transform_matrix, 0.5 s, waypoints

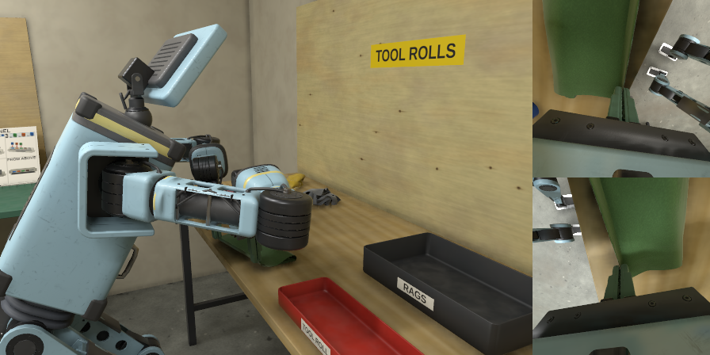R 380 -167 33, 8 3 -100, 99 15 8, 2. L 336 44 32, 11 1 -99, -99 -13 -11, 2. Base. Camera 11 -1136 501, 37 90 -24, 92 -39 -2
right matrix: -0.150 0.985 0.080 0.380 0.988 0.149 0.028 -0.167 0.016 0.083 -0.996 0.033; gripper: 0.002
left matrix: 0.135 -0.985 0.106 0.336 -0.991 -0.134 0.014 0.044 0.000 -0.107 -0.994 0.032; gripper: 0.002
base: 0.000 0.000 0.000

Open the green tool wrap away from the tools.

right matrix: -0.150 0.988 0.037 0.385 0.989 0.149 0.018 -0.167 0.012 0.039 -0.999 0.019; gripper: 0.000
left matrix: 0.135 -0.989 0.057 0.339 -0.991 -0.135 0.005 0.045 0.002 -0.057 -0.998 0.018; gripper: 0.000
